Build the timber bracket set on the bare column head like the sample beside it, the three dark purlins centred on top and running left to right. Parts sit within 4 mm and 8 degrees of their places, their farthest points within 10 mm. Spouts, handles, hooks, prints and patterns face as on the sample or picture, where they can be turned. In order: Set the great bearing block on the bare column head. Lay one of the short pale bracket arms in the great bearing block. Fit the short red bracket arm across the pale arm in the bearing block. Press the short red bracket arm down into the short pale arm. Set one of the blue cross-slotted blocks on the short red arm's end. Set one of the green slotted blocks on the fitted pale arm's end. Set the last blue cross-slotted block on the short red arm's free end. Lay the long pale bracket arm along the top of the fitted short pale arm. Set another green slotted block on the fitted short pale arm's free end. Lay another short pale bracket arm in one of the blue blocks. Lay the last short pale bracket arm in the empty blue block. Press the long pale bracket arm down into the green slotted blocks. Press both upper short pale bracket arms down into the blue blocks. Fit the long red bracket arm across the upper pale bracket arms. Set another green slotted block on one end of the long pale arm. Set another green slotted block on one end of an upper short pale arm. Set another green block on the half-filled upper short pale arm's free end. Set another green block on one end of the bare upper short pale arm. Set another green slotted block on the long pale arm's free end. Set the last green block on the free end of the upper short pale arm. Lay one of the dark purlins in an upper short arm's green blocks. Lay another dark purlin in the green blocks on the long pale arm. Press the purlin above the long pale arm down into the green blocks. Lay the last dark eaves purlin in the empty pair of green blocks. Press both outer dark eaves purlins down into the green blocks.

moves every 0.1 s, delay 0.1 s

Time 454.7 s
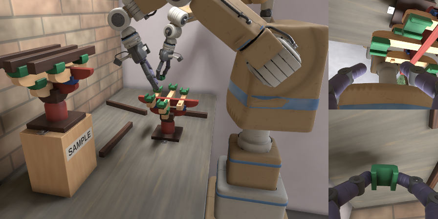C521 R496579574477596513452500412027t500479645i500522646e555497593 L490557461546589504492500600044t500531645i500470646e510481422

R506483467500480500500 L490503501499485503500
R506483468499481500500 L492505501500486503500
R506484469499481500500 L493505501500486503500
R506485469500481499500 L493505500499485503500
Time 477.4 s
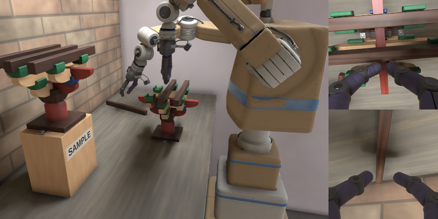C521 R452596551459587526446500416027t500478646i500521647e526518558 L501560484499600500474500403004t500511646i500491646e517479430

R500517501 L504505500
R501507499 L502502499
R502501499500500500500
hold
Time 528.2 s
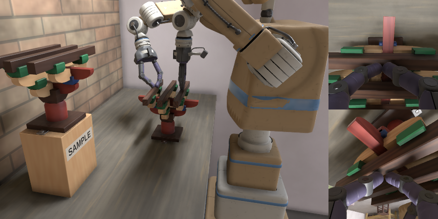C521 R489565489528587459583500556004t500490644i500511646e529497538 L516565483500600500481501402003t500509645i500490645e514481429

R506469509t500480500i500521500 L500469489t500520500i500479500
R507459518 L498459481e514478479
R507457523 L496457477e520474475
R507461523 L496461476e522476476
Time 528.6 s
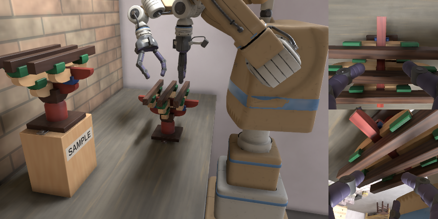C521 R490554493528587459583500556052t500465646i500534647e533490539 L515553479500600501481501402053t500535646i500466647e518474423

R505477516 L498477484e513486486
R503494507500499499500 L500494493
hold
hold
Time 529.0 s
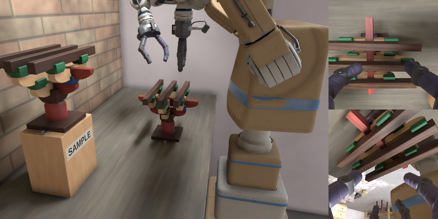C521 R491543500528587459583500556056t500463646i500536647e537484541 L514543472500600501481501402056t500536646i500464646e524468415

hold
R503500499
hold
hold
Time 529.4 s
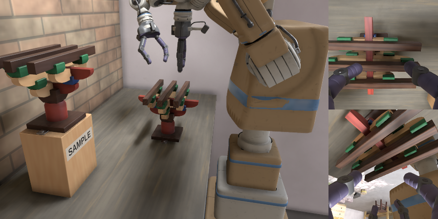C521 R491543500529587459583499556056t500463646i500536647e537484541 L513543472500600501481501402056t500536646i500464646e524468416

hold
L501500500
R502500500 L501500501
hold
hold
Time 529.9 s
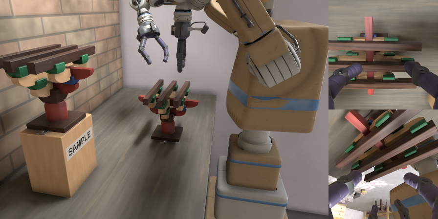C521 R492544500529587459583499556056t500463646i500536647e536485541 L513544472500600500481501402056t500536646i500464646e524468416

hold
R506496503t500505500i500495500
R511493506500501500500
R519489510501504501500t500505500i500495500
R526486514502506501500t500505500i500494500
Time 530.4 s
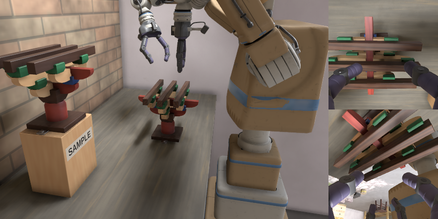C521 R493543501528587459583499556049t500467646i500533647e538483544 L513544472500600501481501402056t500536646i500464646e524468416

R531484518503510502500t500505500i500494500
R535485521504514502500t500505500i500494500
R534490520505515502500t500505500i500494500
R532495518505516502500t500505500i500494500
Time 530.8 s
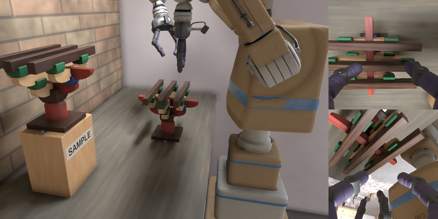C521 R505537508520589459590500543037t500473646i500526647e548476561 L513544472500600501481501402056t500536646i500464646e524468416

R529503516505516501500t500505500i500494500
R527509514505516500500t500505500i500494500
R523516511506516500500t500505500i500494500e514508524
R519522509506516500500t500505500i500494500e510508519
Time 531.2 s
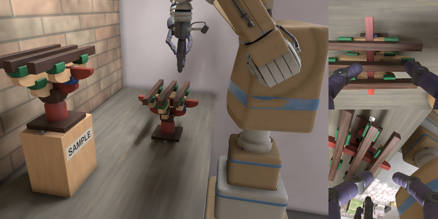C521 R517538515508592462598500521024t500479646i500519647e557479578 L513544473500600501481501402056t500536646i500464646e523468416

R515526506506516500500t500505500i500494500
R512529505505516500500t500505500i500494500
R510535503505516499500t500505500
R508538502505515499500t500503499i500494498
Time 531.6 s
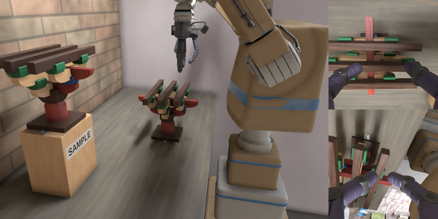C521 R523549519499595468600500496010t500485646i500512647e560483585 L513544473500600500481501402056t500536646i500464646e523468416

R505536501504512500500t500509496i500486494
R503532500503508500500t500501500i500501500
R502524499
R502515499501502500500i500505502e494505499
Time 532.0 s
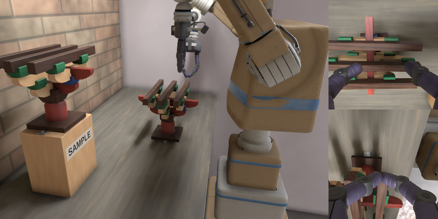C521 R525565520494597475598500479000t500491645i500505645e555488586 L513544473500600500481500402056t500536646i500464646e524468416

R502508499e497502499
R501501499500500500500e499501500
hold
hold
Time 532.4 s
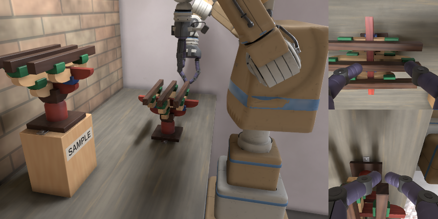C521 R525570520494597475597500477004t500489646i500510647e553490586 L513544473500600500481500402056t500536646i500464646e524468416

R501499499
hold
hold
R500498498
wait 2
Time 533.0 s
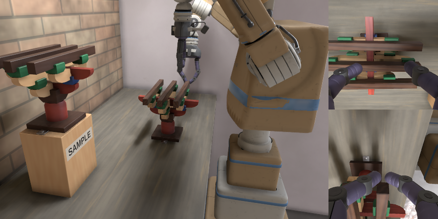C521 R525570520494597475597500477004t500489646i500510647e553490586 L513544473500600500481500402056t500536646i500464646e524468416

hold
R500499495
R499499491
R499499489
R500499491
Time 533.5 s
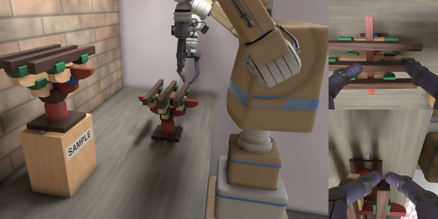C521 R524570518495597475597500477004t500489646i500510647e552489584 L513544473500600500481500402056t500536646i500464646e524468416

R500499493
R500498495
hold
hold
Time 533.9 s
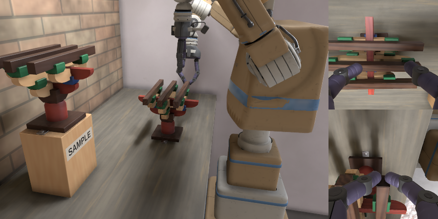C521 R524570516495597475597500477004t500489646i500510647e550489582 L513544473500600500481500402056t500536646i500464646e524468416

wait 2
R500499498
hold
R501499499
R502498504
R503498508
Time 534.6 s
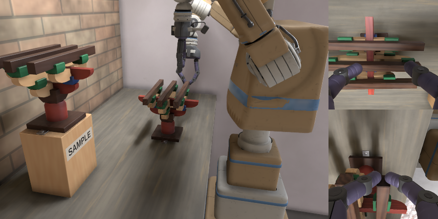C521 R524570515495597475597500477004t500489646i500510647e550489582 L513544473500600500481501402056t500536646i500464646e524468416

R503498506
hold
hold
hold
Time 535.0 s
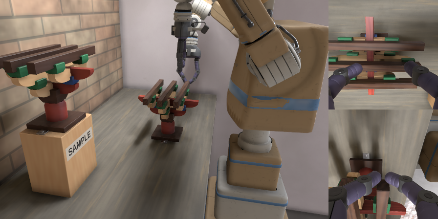C521 R524569518494597475597500477004t500489646i500510647e551489584 L513544473500600500481500402056t500536646i500464646e524468416

R504492506t500488500i500512500
R506483513t500478500i500522500
R508473517t500481500
R507467516
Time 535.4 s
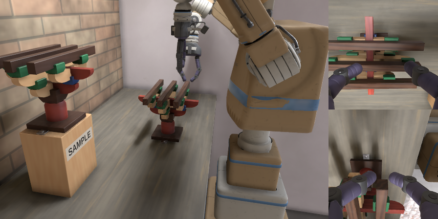C521 R525566521494597475597500477025t500478646i500519647e555489586 L513544472500600500481501402056t500536646i500464646e524468416

R506465513e524486506
R505467510
R503475506
R502483504
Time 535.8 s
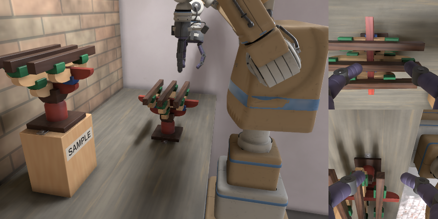C521 R528553527494597475597500477047t500467646i500531647e565484590 L513544473500600500481500402056t500536646i500464646e524468416

R501491501
hold
hold
hold
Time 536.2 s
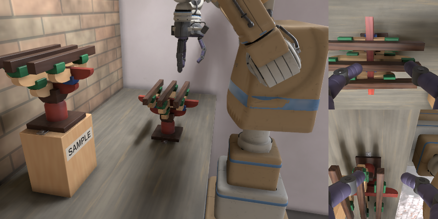C521 R528549528494597475597500477048t500467646i500532647e567482590 L513544473500600500481500402056t500536646i500464646e524468416

hold
hold
hold
hold
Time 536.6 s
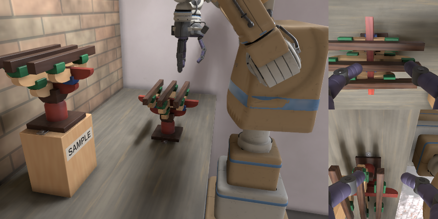C521 R528549528494597475597500477048t500467646i500532647e567482590 L513544473500600500481500402056t500536646i500464646e524468416

hold
hold
hold
hold
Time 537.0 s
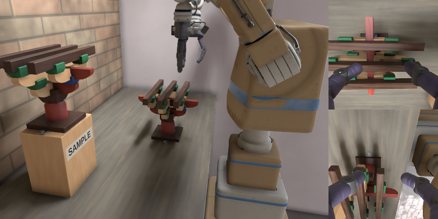C521 R528549528494597475597500477048t500467646i500532647e567482590 L513544473500600500481500402056t500536646i500464646e524468416

done
